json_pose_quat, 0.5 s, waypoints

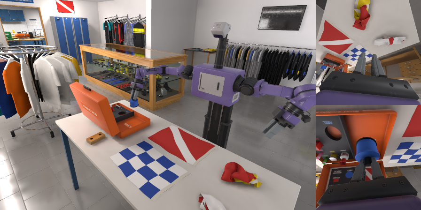R 486 -467 236, 43 6 -90, -15 99 -1, 21. L 490 488 357, 28 -38 -88, 80 60 0, 20. Base. Camera 1297 604 776, -65 -64 -41, -71 71 2
{"right": {"position": [0.486, -0.467, 0.236], "rotation": [0.223, -0.075, 0.972, 0.014], "gripper": 0.021}, "left": {"position": [0.490, 0.488, 0.357], "rotation": [0.217, 0.433, 0.868, -0.109], "gripper": 0.020}, "base": [0.000, 0.000, 0.000]}

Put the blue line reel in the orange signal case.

{"right": {"position": [0.485, -0.622, 0.167], "rotation": [0.298, 0.085, 0.950, -0.024], "gripper": 0.013}}
